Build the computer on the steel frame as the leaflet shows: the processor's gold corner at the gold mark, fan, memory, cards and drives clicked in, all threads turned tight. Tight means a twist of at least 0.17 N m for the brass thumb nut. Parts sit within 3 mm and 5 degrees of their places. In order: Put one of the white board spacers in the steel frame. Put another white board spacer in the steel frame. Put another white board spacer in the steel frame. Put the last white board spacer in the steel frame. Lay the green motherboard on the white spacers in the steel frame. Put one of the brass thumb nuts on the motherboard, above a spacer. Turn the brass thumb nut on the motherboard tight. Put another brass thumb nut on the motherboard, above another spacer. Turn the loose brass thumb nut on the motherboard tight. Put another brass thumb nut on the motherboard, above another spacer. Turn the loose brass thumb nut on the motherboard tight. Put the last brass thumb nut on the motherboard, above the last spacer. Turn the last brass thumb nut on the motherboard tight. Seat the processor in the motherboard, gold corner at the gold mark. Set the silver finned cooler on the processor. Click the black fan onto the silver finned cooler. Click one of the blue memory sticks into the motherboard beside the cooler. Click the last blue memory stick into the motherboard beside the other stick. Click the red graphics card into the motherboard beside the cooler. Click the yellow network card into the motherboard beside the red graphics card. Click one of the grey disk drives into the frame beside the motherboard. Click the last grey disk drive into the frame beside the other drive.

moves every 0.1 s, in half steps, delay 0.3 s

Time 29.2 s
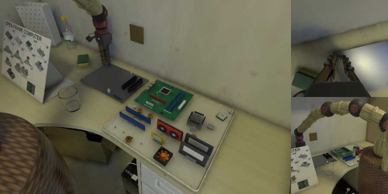C543 R441640484500600500568500427020e424516395

R511428479501496501500
R520426457500490500500
R537440428500486500500
R550466398499482501500
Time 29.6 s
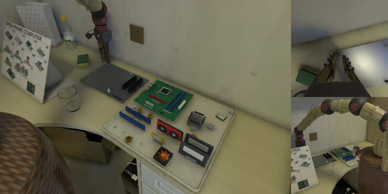C543 R442633482500600500569500428021e425508393

R558486382499478501500
R558492382499474501500
R558494382497472500500
R558494382499470499500
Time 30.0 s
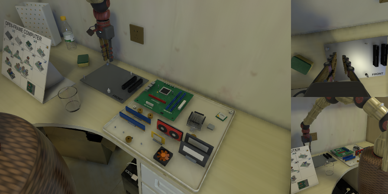C543 R451624464500600501578501437021e430489383

R558494382499470499500
R559494381499470501500
R561494383499472501500
R559496384499472499500
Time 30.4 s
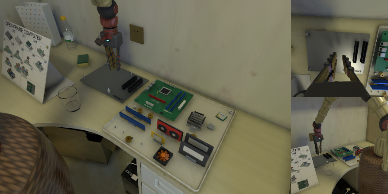C543 R463624440500600501589500455021e437477372

R555496385499474499500
R553496389497476500500
R549494399497480500500
R544496411499484499500
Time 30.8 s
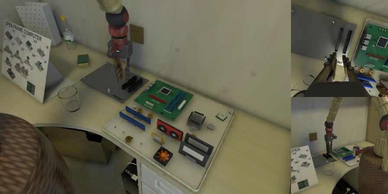C543 R474624418500600501596500471021e443472363

R533506429499488499500
R525518447499492499500
R513528469497494500500
R505526487
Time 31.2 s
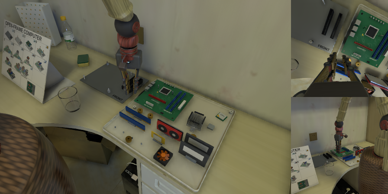C543 R485624397500600501599500486021e451466351

R497516497
hold
hold
hold
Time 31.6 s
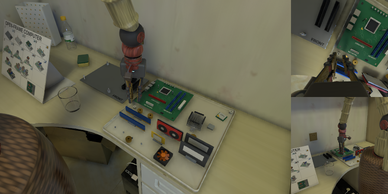C543 R488629393500600500599500488021e455470351

hold
hold
hold
R496498501
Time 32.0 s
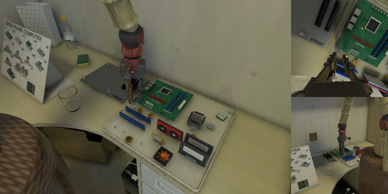C543 R487629393500600500599500488021e454470351

hold
hold
hold
hold
hold
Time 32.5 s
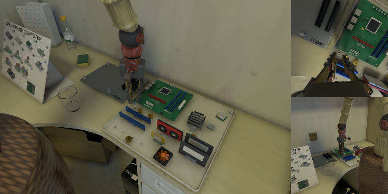C543 R487630393500600500599500488021e454470351

hold
R497510500501500499500
R497526503
R496540501
R499542501
R499534499
R499520499501500499488
R499508499
